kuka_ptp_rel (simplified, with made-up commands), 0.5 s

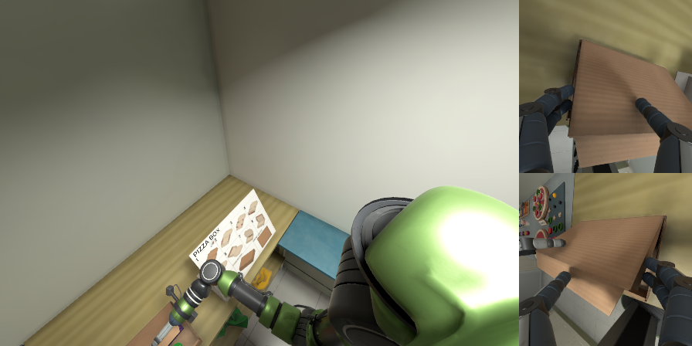R joints -28 -4 97 76 -80 76, 372 138 1033, 4 64 -77, 48 -68 -55, 103, tips 0 -59 145, 12 61 145, -12 60 146. L joints 52 -18 117 60 -109 78, 338 323 1017, 28 -20 -94, 42 -85 31, 88, tips 0 52 146, 12 -51 147, -12 -55 146. Torso joints 818. Base. Head -33 41. Camera 103 -45 1832, 63 -41 -66, -54 -84 0

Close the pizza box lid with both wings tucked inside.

R: GRIP(86.1)
R: SET_index({index_x 0.0, index_y -2.5, index_z 0.9})
R: SET_middle({middle_x 0.0, middle_y -2.6, middle_z 0.4})
L: PTP_REL {A1 0.08, A2 0.00, A3 -0.03, A4 -0.02, A5 -0.05, A6 -0.06}
L: GRIP(72.1)
L: SET_middle({middle_x 0.0, middle_y 2.8, middle_z 0.0})
